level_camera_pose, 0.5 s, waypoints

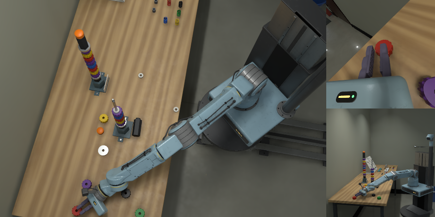R -326 1462 95, -79 25 -57, -58 2 81, 13. Base. Camera 2211, 1 94 34, 100 -1 0
R419866274421525443442502581013 B500500500

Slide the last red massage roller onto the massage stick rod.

R419868274422525443441502581013
